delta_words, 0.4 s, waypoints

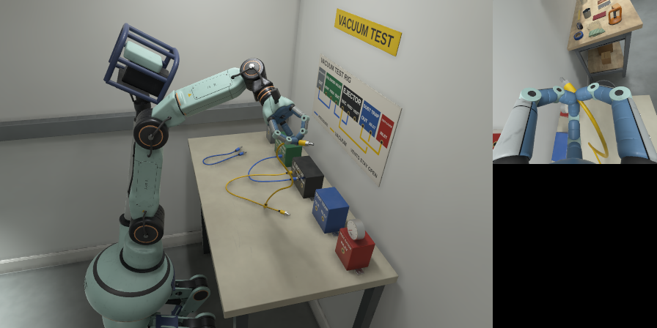R 152 455 805, 49 47 -73, -67 75 4, 2, tips 0 -6 129, 10 4 133, -10 4 134. Base. Camera 911, 1 55 84, 100 -2 0

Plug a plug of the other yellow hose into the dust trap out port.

R left 1 up 2 near 1 tipaway 0 close 2t500505497i485494488m515494488 B500500500
